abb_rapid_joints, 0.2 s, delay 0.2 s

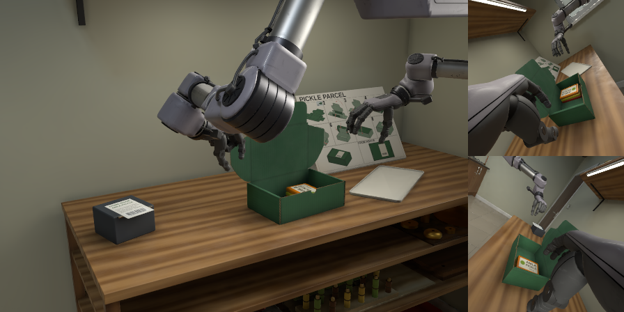R joints -23 36 121 84 -60 -66, 314 -220 199, 12 35 -93, 32 87 37, 83, tips 14 -3 124, 25 95 125, 5 96 125, -15 96 121, -38 93 107. L joints -17 37 114 88 -63 -69, 345 240 197, 13 -35 -93, -31 87 -37, 21, tips 15 -21 124, 23 -72 125, 5 -44 74, -11 -40 66, -27 -38 59. Torso joints 611. Base. Camera -602 863 525, 80 -53 -27, -56 -83 -3
T_ROB_R: MoveAbsJ [-23.5,35.8,120.6,84.0,-60.0,-66.1], vmax, fine, tool0;
T_ROB_R: g_MoveTo 83.3;
T_ROB_R: Set_thumb [14.4,-2.8,124.3];
T_ROB_R: Set_index [24.9,95.3,125.3];
T_ROB_R: Set_middle [5.0,95.7,125.3];
T_ROB_R: Set_ring [-15.2,95.9,121.2];
T_ROB_R: Set_little [-37.8,93.2,107.5];
T_ROB_L: MoveAbsJ [-17.4,36.6,114.4,87.6,-62.9,-68.6], vmax, fine, tool0;
T_ROB_L: g_MoveTo 21.3;
T_ROB_L: Set_thumb [14.9,-21.5,124.4];
T_ROB_L: Set_index [22.7,-72.0,125.5];
T_ROB_L: Set_middle [5.0,-43.6,74.2];
T_ROB_L: Set_ring [-11.3,-40.2,65.8];
T_ROB_L: Set_little [-27.1,-37.7,59.2];
Set_torso [610.7];
Set_base [0.0,0.0,0.0];

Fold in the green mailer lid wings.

T_ROB_R: MoveAbsJ [-23.5,35.7,120.7,83.8,-60.1,-66.1], vmax, fine, tool0;
T_ROB_R: g_MoveTo 82.7;
T_ROB_R: Set_thumb [14.6,-2.7,124.3];
T_ROB_R: Set_index [24.5,95.4,125.3];
T_ROB_R: Set_middle [5.0,95.8,125.3];
T_ROB_R: Set_ring [-14.7,95.8,121.2];
T_ROB_R: Set_little [-37.9,94.9,107.2];
T_ROB_L: MoveAbsJ [-17.5,36.7,114.5,87.7,-62.7,-68.7], vmax, fine, tool0;
T_ROB_L: Set_thumb [15.0,-21.3,124.2];
T_ROB_L: Set_index [22.9,-71.8,125.5];
T_ROB_L: Set_middle [5.0,-43.7,73.4];
T_ROB_L: Set_ring [-11.5,-40.5,65.6];
T_ROB_L: Set_little [-27.1,-37.8,59.2];
Set_base [6.7,8.5,-3.5];
